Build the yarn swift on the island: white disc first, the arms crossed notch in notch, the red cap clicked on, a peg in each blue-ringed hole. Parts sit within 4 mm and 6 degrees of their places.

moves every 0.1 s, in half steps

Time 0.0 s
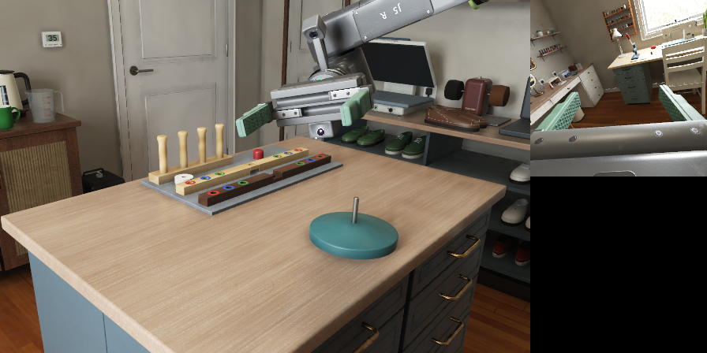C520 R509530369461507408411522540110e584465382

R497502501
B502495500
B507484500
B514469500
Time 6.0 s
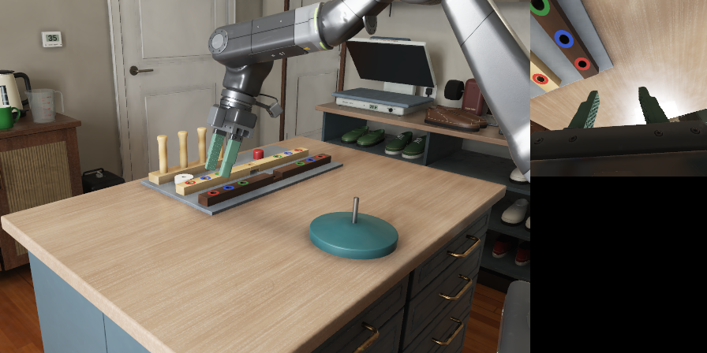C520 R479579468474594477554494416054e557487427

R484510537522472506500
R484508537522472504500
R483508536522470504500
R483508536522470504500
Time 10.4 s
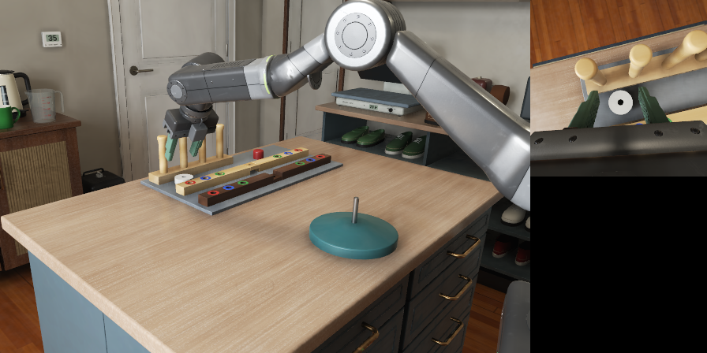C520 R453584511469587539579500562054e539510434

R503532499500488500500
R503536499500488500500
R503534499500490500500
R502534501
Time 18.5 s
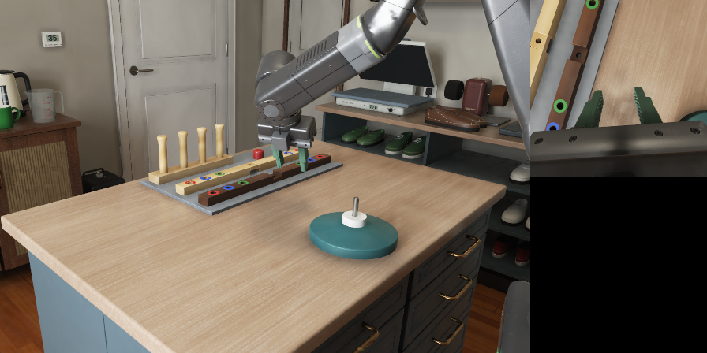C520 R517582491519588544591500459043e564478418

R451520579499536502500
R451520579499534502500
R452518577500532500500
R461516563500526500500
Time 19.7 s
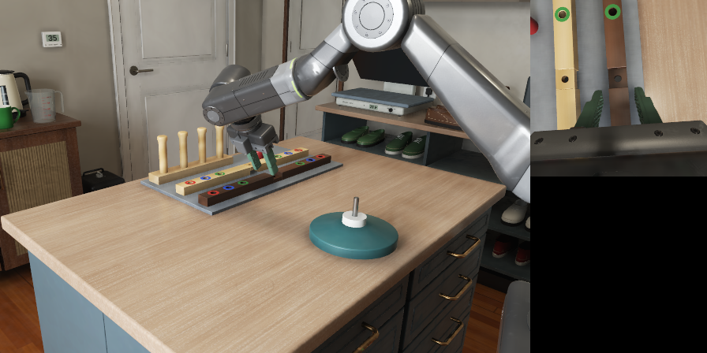C520 R504593512532588535574500433043e546504436

R499548502
R499530502
hold
R498506504
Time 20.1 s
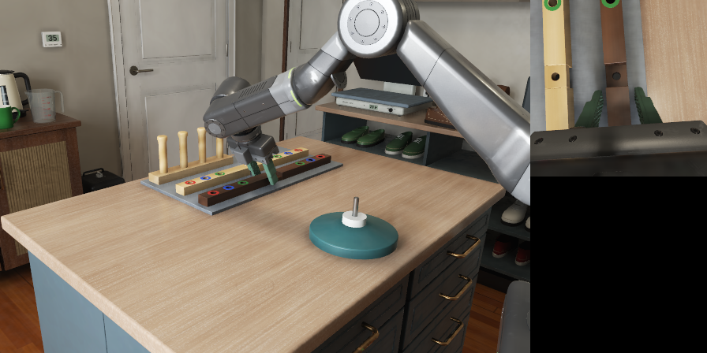C520 R504597511532588535574500433043e544506437

R498504504499500502460
R498504504499500502460
R498504504500500500460
hold
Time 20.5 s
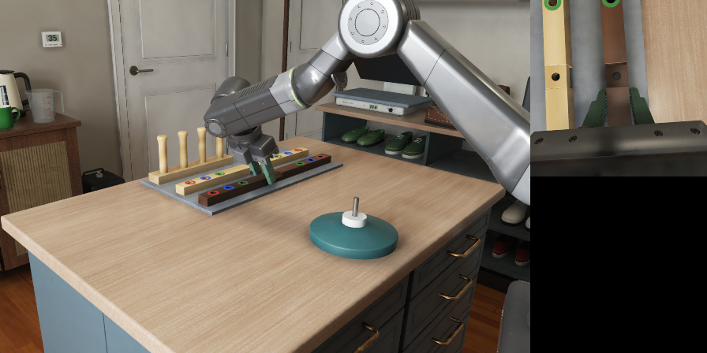C520 R504598512531588535574501433031e545506437

R499504502498500499469
hold
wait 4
R503472493500502500500
R510440478
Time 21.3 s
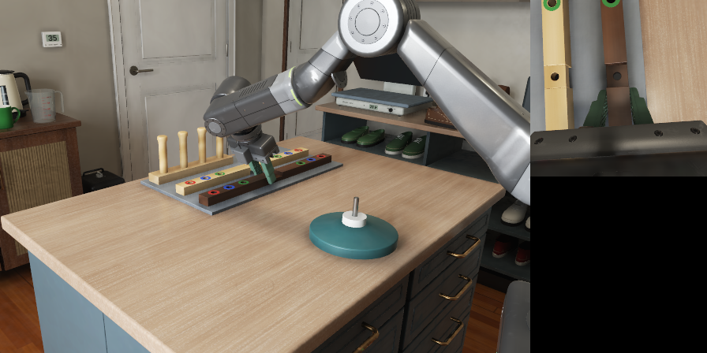C520 R505596511532588535574500432029e545504436

R523430453500502500500
R534440430500504500500
R543454416
R547468412498504499500
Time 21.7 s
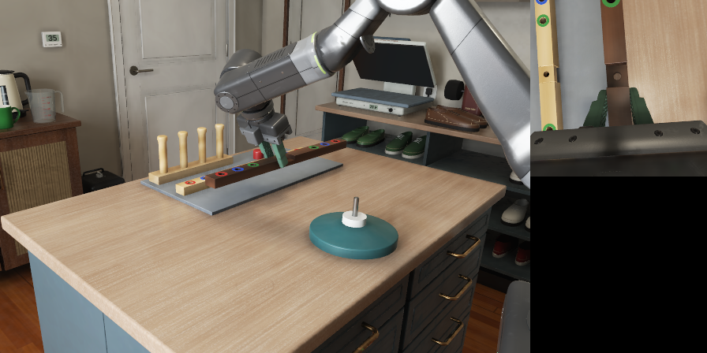C520 R510583499532588534572501431029e554488426

R546478409499506497500
R547482407499506497500
R548486405498504499500
R548486405500504500500
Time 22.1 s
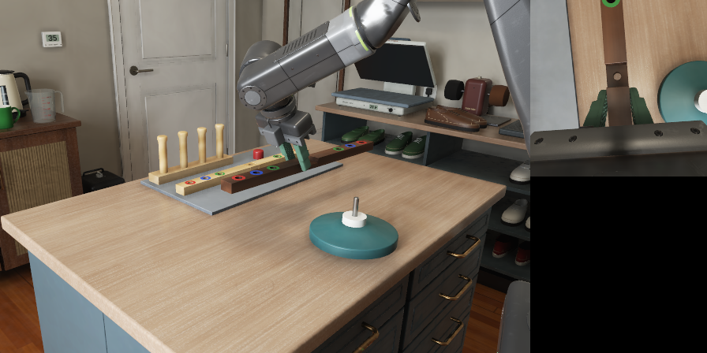C520 R521577478533588533570500429029e564476413

R548488405500506500500
R549488404498506499500
R548490405498504499500
R546494409499504497500
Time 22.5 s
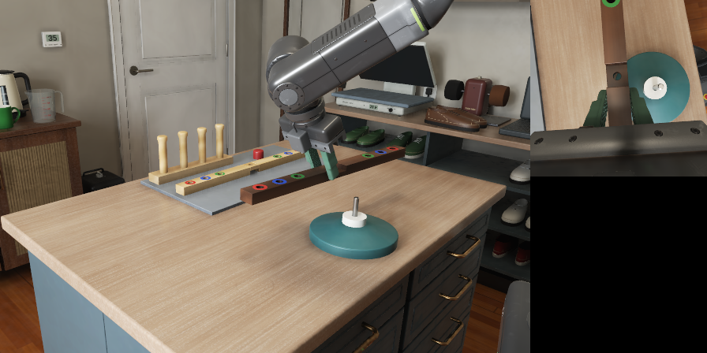C520 R533574453534589532567501426029e576467401

R539510423499504497500
R527524444498504499500
R513522473
hold
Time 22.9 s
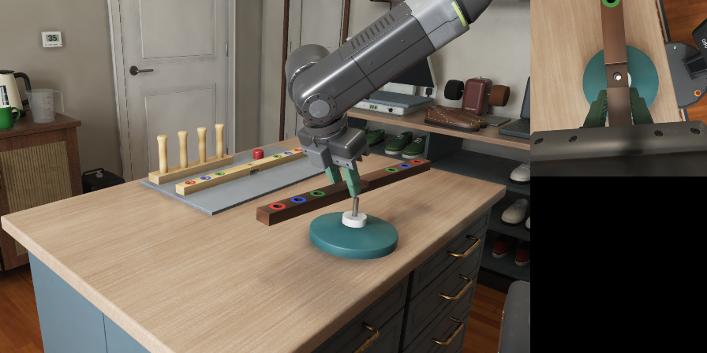C520 R540576441535588531565500424029e580465396

R499502502
hold
hold
hold
R498508504
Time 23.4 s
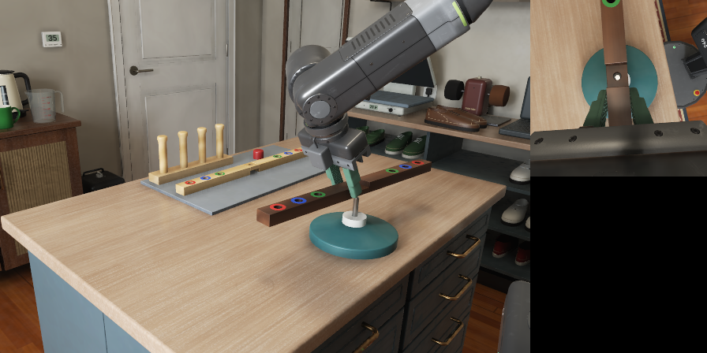C520 R540576440535589530565500424029e580465396

R500512504
R500516504
R498522504
R498534504
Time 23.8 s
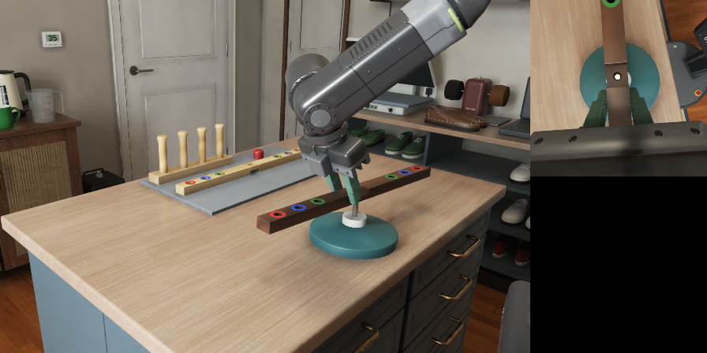C520 R540579441535589530565500424029e578465397

R499542502
R499540502
R499534502500500500515
R498520504
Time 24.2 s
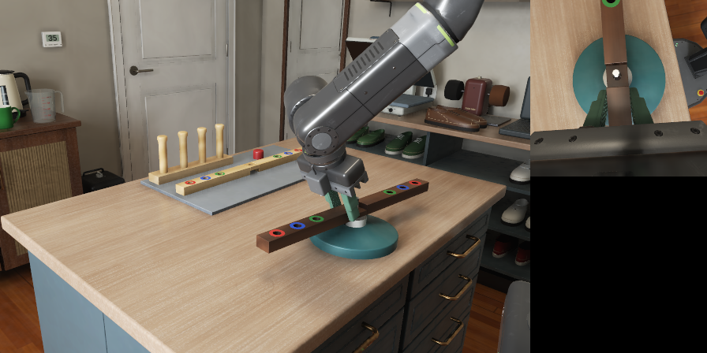C520 R540587440535589530565500424029e573468398

hold
hold
hold
hold
R499468502
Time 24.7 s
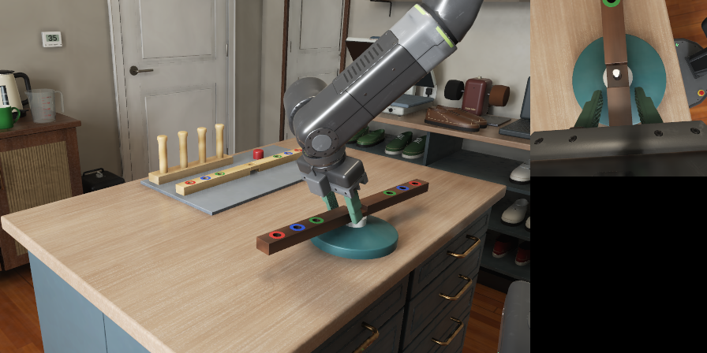C520 R540587441535588530565500424044e572468398

R497438507
R481442535500498500500
R461466568
R447490588498498499500
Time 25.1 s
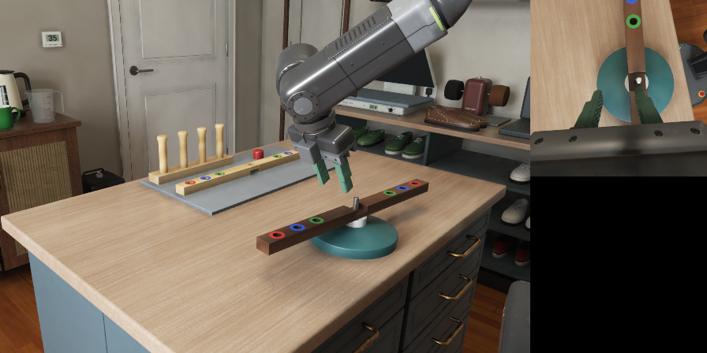C520 R534576450535589531566500425044e576467399

R445508596497496501500
R444516597499496502500
R444518597499496502500
R442518597499496502500
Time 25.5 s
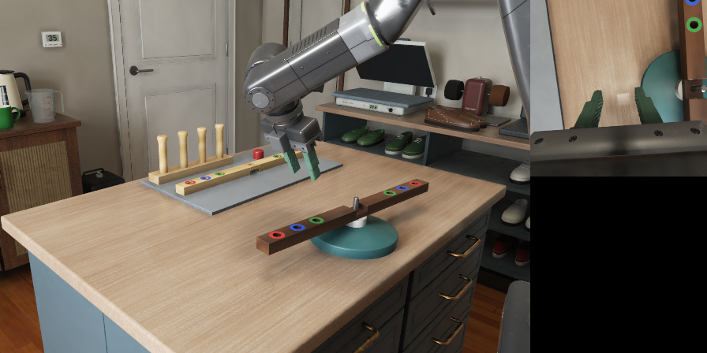C520 R522579471533589530568499427044e565475411

R441518598499496502500
R441518598501496503500
R442518597501496503500
R442516597499496502500
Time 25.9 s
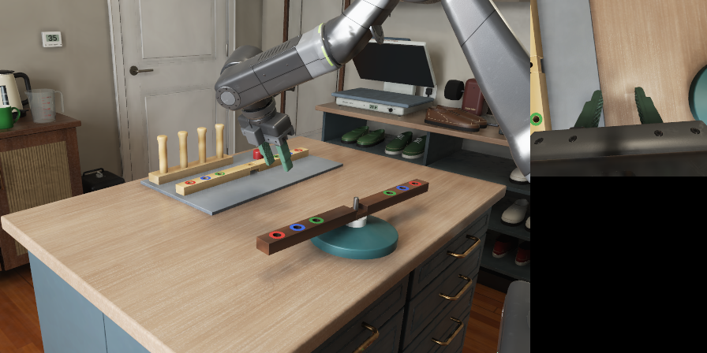C520 R511581489531590530570500428044e555487423

R442518597498496504500
R442518597
R444516597499496502500
R442518597499496502500
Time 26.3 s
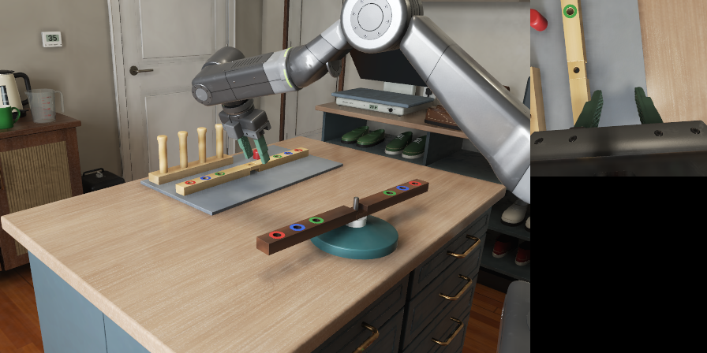C520 R498584513529591529572499431044e545504436

R445516591499496502500
R456514572
R469510550501498503500
R483504527
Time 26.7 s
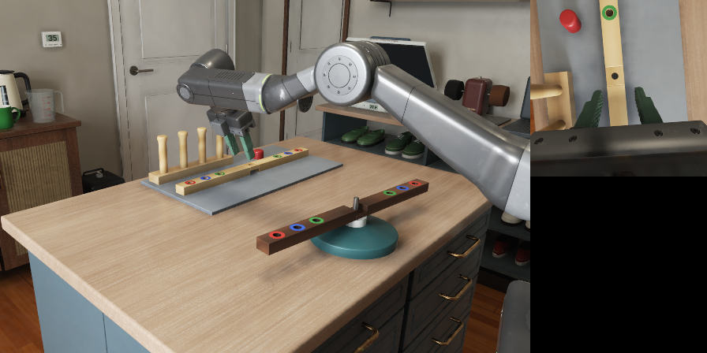C520 R490587525528591529573499432044e538526446

hold
hold
hold
R496528505
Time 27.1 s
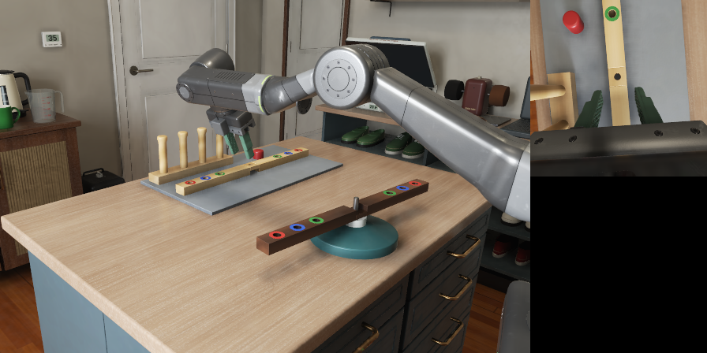C520 R490587526527591530573500432044e538528446

R496550503
R496558503
R496548503
R498530504
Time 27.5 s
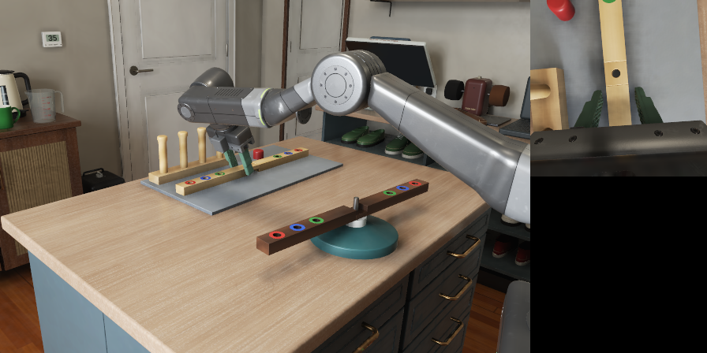C520 R490597526528591530573500432044e537530446

hold
R498504504
R498504504500500500460
R496504505500500500460
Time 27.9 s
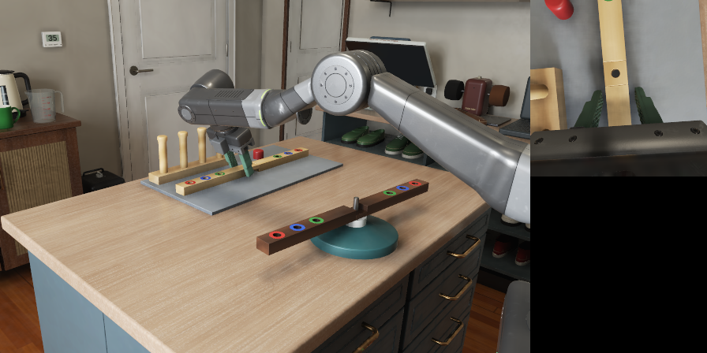C520 R490598526527591530573501432044e537530446

R496504505500500500460
hold
R498504504498500499460
hold
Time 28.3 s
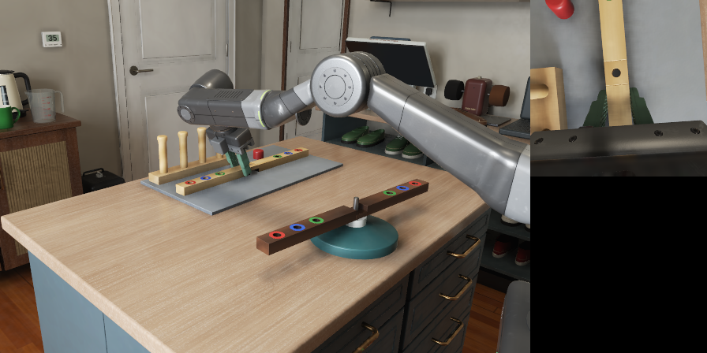C520 R489598526528591530573500432029e537531447

hold
R498504504500500500500
hold
hold
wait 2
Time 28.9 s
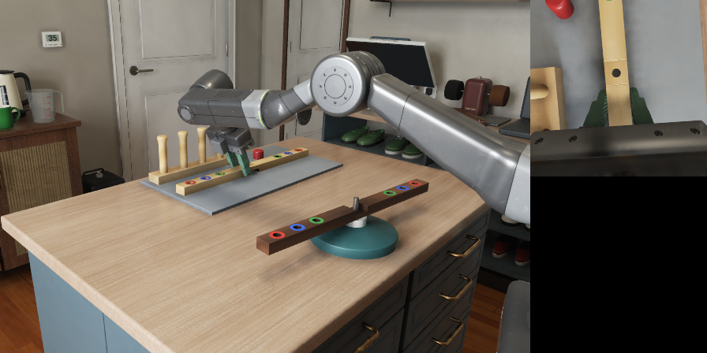C520 R489598526528591530573500432029e537531447

R500470500500498500500
R506436492500494500500
R519420474500486500500
R533426454500478500500
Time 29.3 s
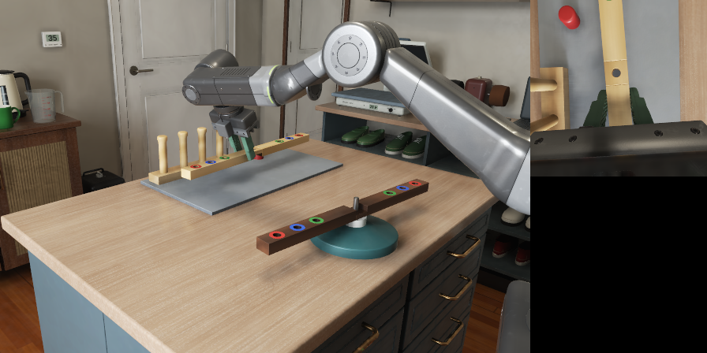C520 R493584521525591532578500438029e540518443

R545438439500470500500
R551454431498466499500
R555472427499466497500
R555482427499466497500
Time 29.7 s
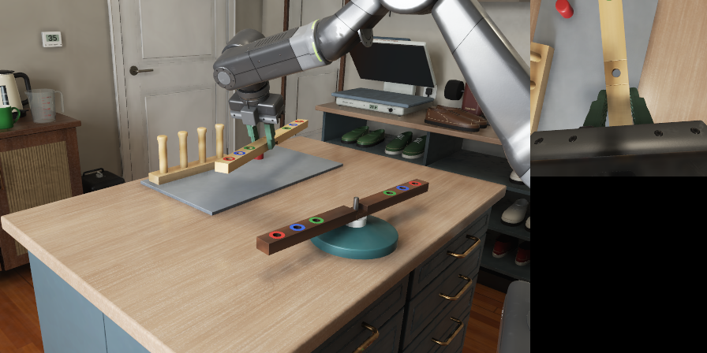C520 R503575507517591537590501457029e555490430

R553490426498464499500
R553494426498464499500
R553496426501464498500
R553500426500466500500
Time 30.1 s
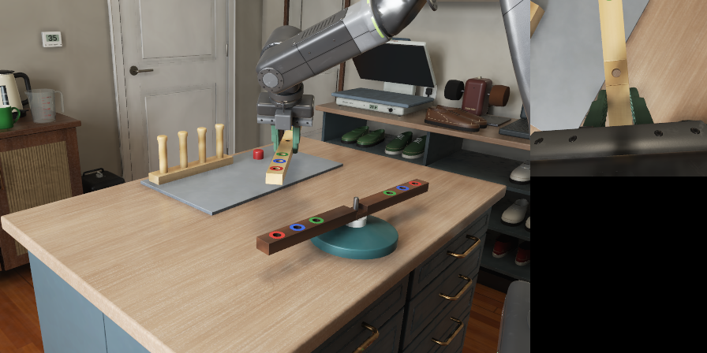C520 R516572488505591541599500488029e569474417

R553502428498466499500
R552504429498464499500
R550506429498464499500
R550506429498464499500
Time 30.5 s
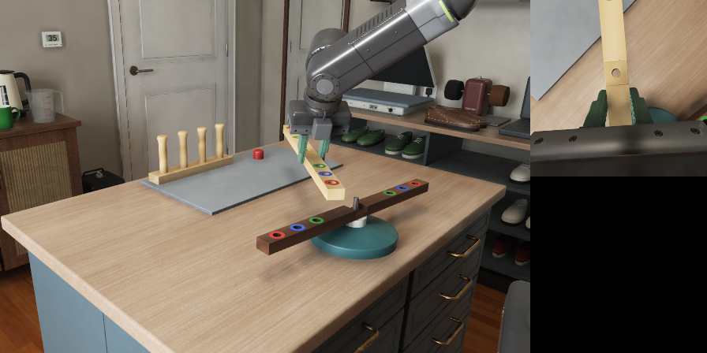C520 R528573472493591540599500515029e584465406

R549508430501466498500
R549510430500466500500
R549512430498464499500
R549512430498464499500
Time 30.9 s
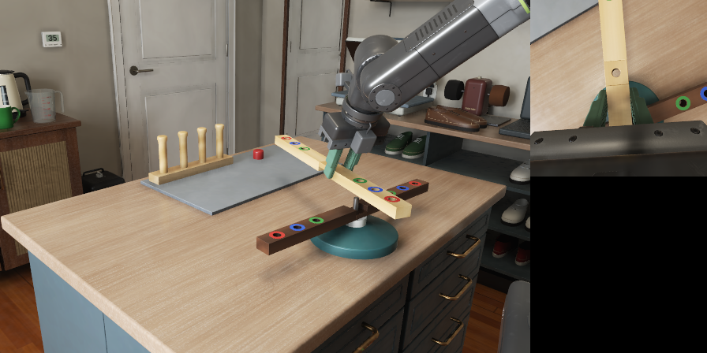C520 R537574457484591538592500539029e598459397

R549512430498466499500
R547510434500466500500
R540510444500470500500
R531508459498478499500
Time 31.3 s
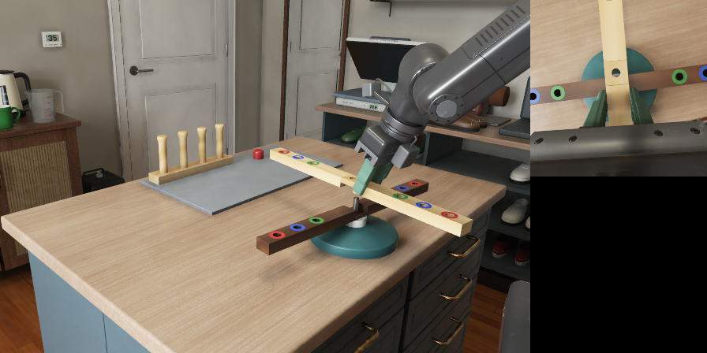C520 R549576441474591532578500563029e612457390

R514506480498490499500
hold
R498502504
hold
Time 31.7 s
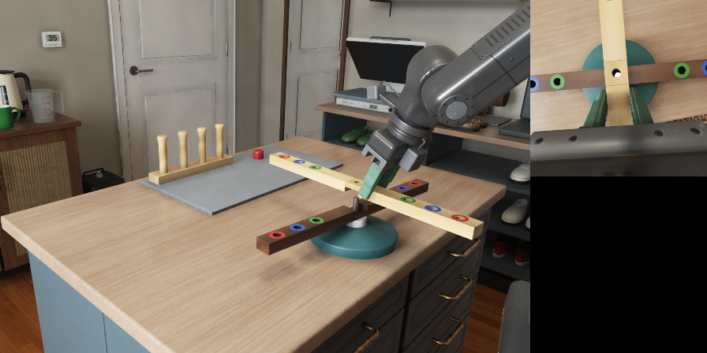C520 R550577439474591531576500564029e615457389

hold
hold
R498500504500498500500
hold
R500500504
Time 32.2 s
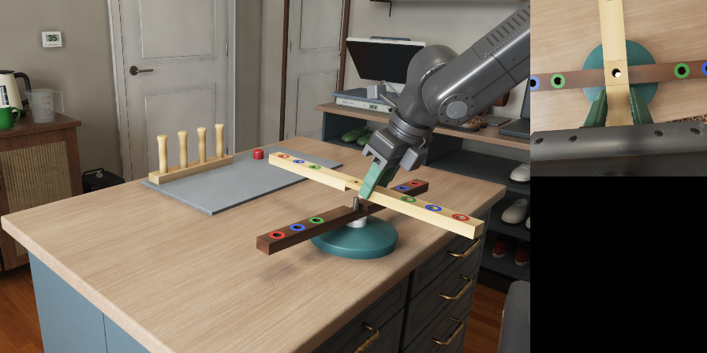C520 R550576439474591531576500565029e615457389

hold
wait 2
R500506504
R499512506
R499518506
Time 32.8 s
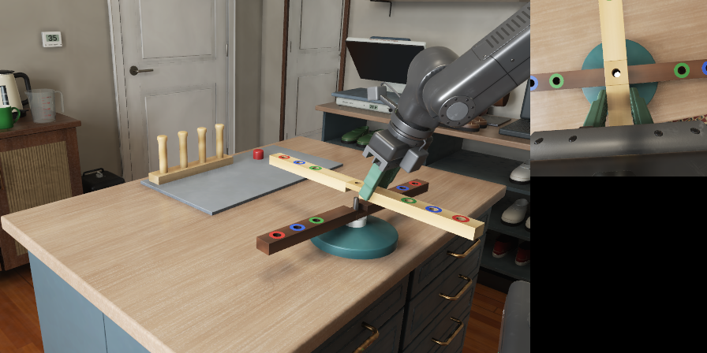C520 R550577439474591531576500565029e614457389

R500522504
R500532504
R500538504
R498526504
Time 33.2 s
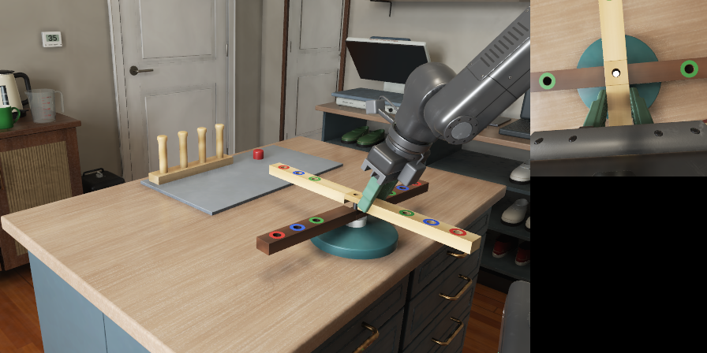C520 R550583439474591531576500565029e607457392

hold
hold
R497518501496502500500
R498522499494502499500
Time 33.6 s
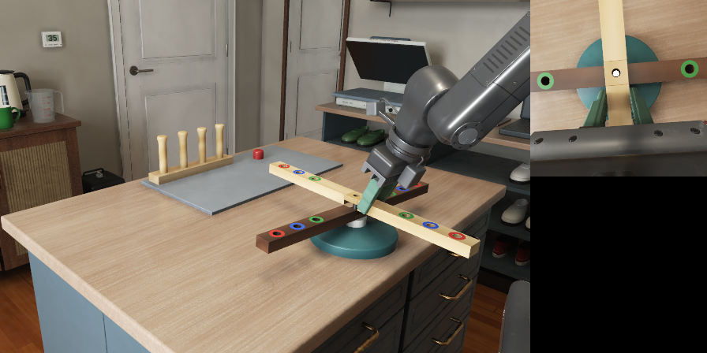C520 R550584439473591532577499564029e606457392

R496524500
R497510501
R499506502
R499506502
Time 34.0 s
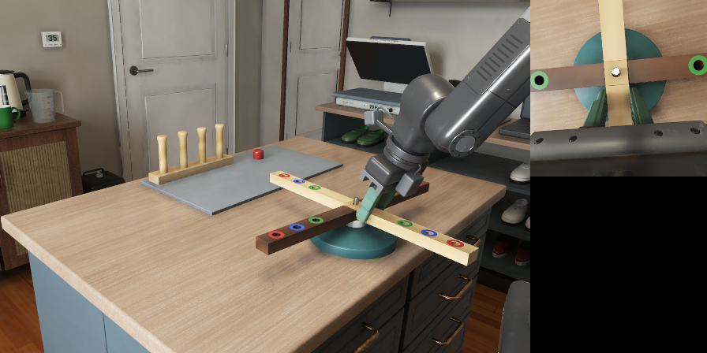C520 R550588439474592530577501564029e603458394

hold
hold
hold
R498506504
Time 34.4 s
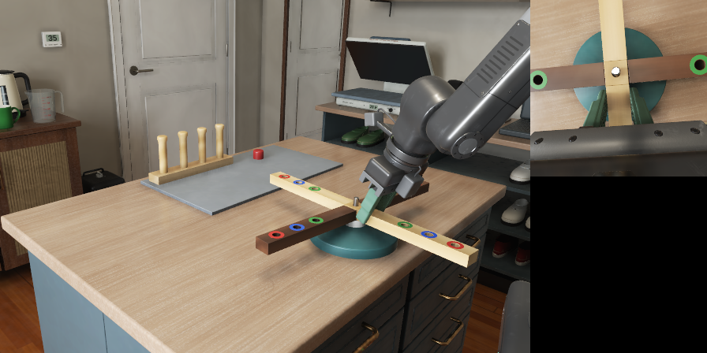C520 R550588439474592530577501564029e602458394

R498510504500496500500
R500508504500488500500
R501508507498480499500
R501508507499476497500
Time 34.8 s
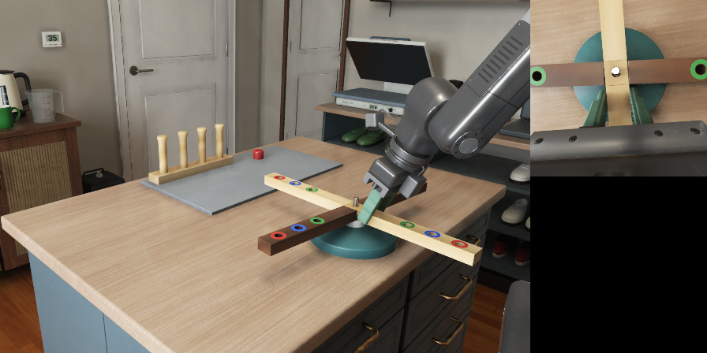C520 R550588439471591528570501571029e602458395

R501508507499478497515
hold
R498508504498494499500
hold
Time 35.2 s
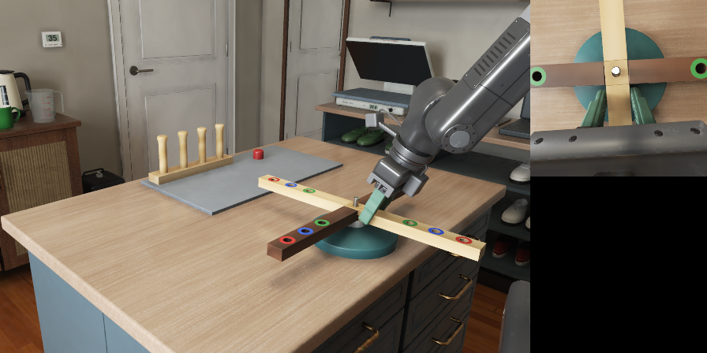C520 R550589440469591526565501576043e603458395

hold
R500502504
hold
hold
hold
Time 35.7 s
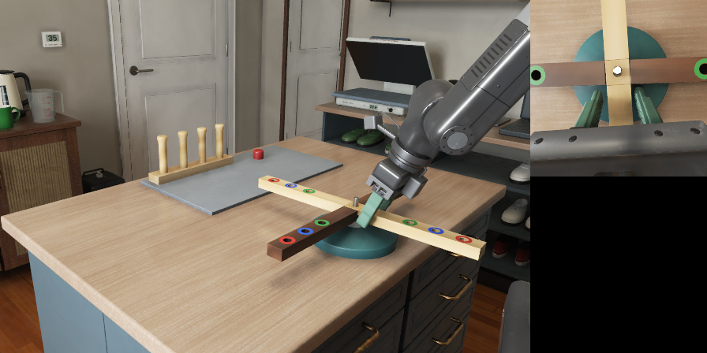C520 R550590439469592525564501577044e602458395

hold
hold
R501500507
hold
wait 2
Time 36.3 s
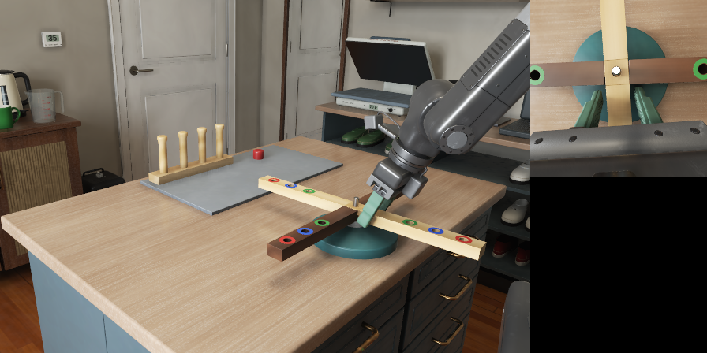C520 R551589440469592525564501577044e602458395

R499466506
R497434510
R490426531500504500500
R475438561501508498500
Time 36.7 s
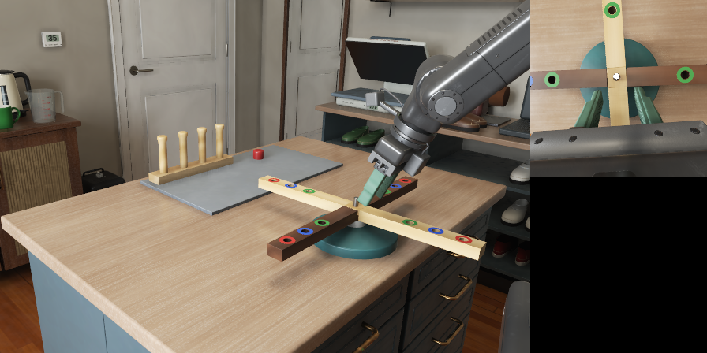C520 R550578442469591526565501576044e613457390

R462464588500510500500
R456490601502512501500
R456508605502512501500
R456514605502512501500
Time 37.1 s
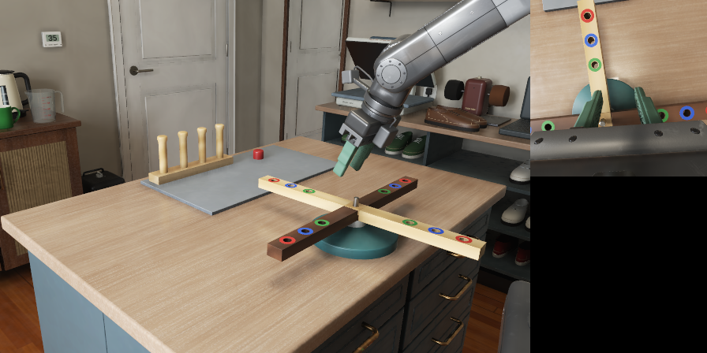C520 R542573459471591528570501571044e603459398

R455516607504514502500
R456516605504514502500
R456516605504512502500
R456516605504512502500
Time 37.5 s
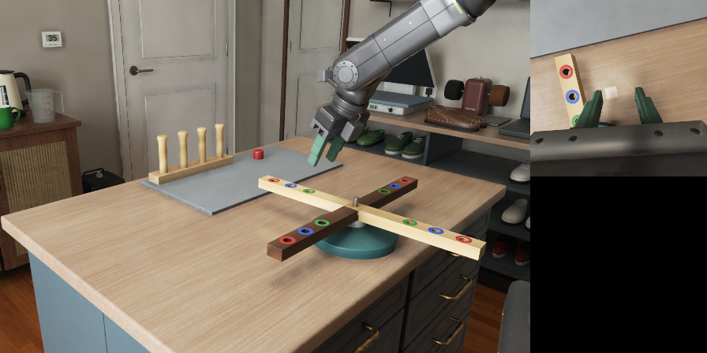C520 R533576482473591532577500564044e589464413

R456518605504514502500
R456516605504514502500
R456516605502514501500
R456516605504512502500
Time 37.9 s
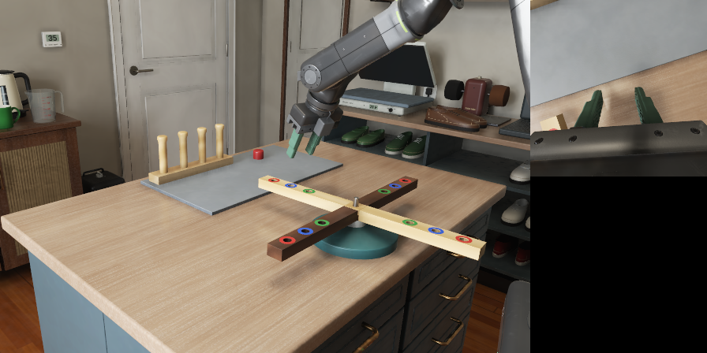C520 R523579505475590537583500556044e577474427

R456518605504512502500
R457516603504514502500
R457516603504514502500
R456516605503512504500
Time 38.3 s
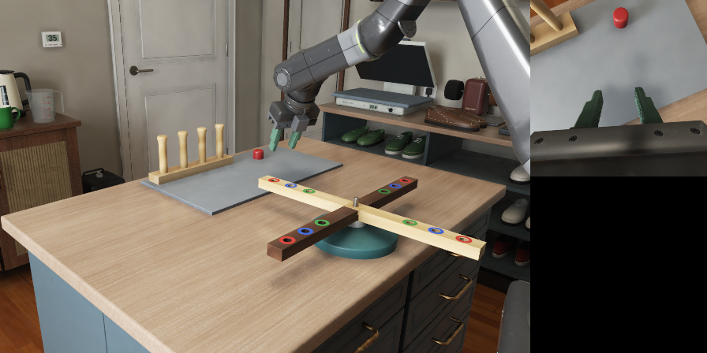C520 R513582530479589541589500546044e568487441

R454518604503512504500
R457518603502512501500
R458516602502512501500
R458514595504512502500
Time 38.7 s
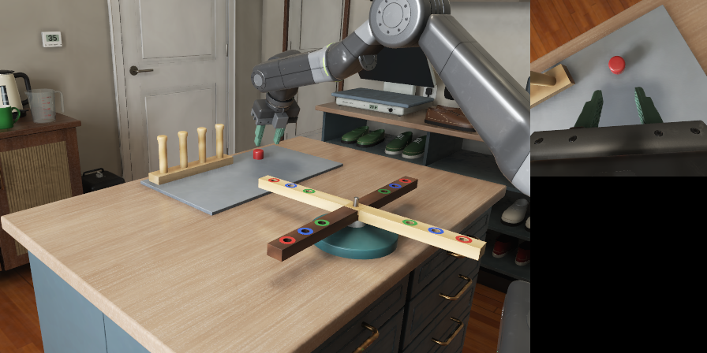C520 R503585552482588543593500538044e559506454

R467510573504508502500
R479508548504506502500
R490504526
hold
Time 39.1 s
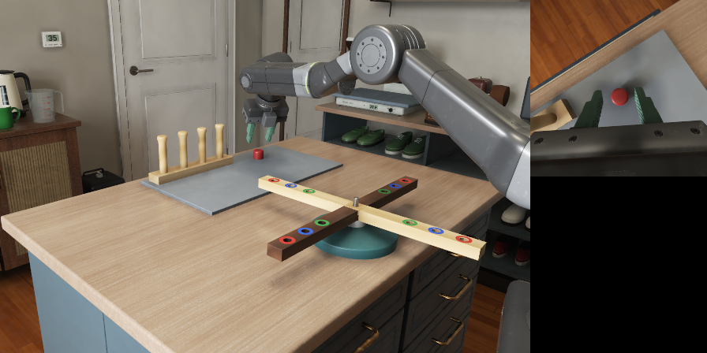C520 R499587563483587546594501533044e555520461

hold
hold
R497524507
R497544510
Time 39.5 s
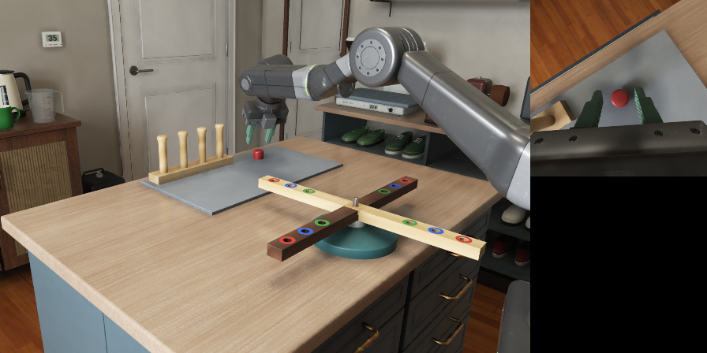C520 R499589563483587546594501533044e555521461

R498554508501500498500
R499546506
R498528504
R498512504
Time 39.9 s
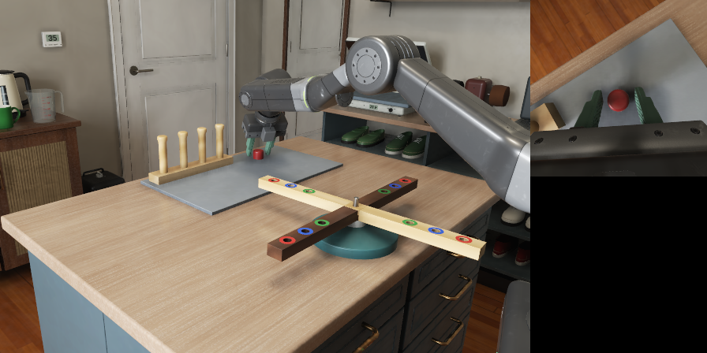C520 R499597564484587547594500533044e554524462

hold
R498504504500500500460
R498506504500500500460
R498504504500500500460
R497504505500500500468
